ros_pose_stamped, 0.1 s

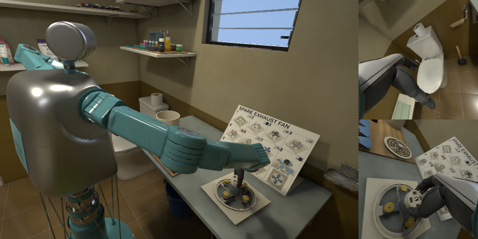R 418 -582 91, 0 0 -100, 89 46 0, 47, tips 15 15 124, 24 77 125, 7 77 125. L 366 446 157, 0 0 -100, -91 -42 0, 96, tips 15 12 123, 21 -106 124, 4 -106 125. Base. Camera -194 -767 627, 69 59 -42, 66 -75 4
right_pose: {position: {x: 0.4177, y: -0.5820, z: 0.0909}, orientation: {x: -0.521, y: -0.854, z: -0.001, w: 0.003}}
right_gripper: {position: 0.0471}
right_thumb: {thumb_x: 0.0154, thumb_y: 0.0150, thumb_z: 0.1242}
right_index: {index_x: 0.0240, index_y: 0.0773, index_z: 0.1252}
right_middle: {middle_x: 0.0066, middle_y: 0.0770, middle_z: 0.1251}
left_pose: {position: {x: 0.3655, y: 0.4462, z: 0.1567}, orientation: {x: 0.844, y: -0.537, z: 0.001, w: 0.001}}
left_gripper: {position: 0.0960}
left_thumb: {thumb_x: 0.0152, thumb_y: 0.0119, thumb_z: 0.1231}
left_index: {index_x: 0.0212, index_y: -0.1056, index_z: 0.1243}
left_middle: {middle_x: 0.0041, middle_y: -0.1062, middle_z: 0.1253}
base: {forward: 0.0000, left: 0.0000, turn_left: 0.000}

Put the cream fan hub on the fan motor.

right_pose: {position: {x: 0.4177, y: -0.5820, z: 0.0869}, orientation: {x: -0.510, y: -0.860, z: -0.001, w: 0.003}}
right_gripper: {position: 0.0321}
right_thumb: {thumb_x: 0.0165, thumb_y: 0.0358, thumb_z: 0.1203}
right_index: {index_x: 0.0227, index_y: 0.0667, index_z: 0.1234}
right_middle: {middle_x: 0.0064, middle_y: 0.0662, middle_z: 0.1224}
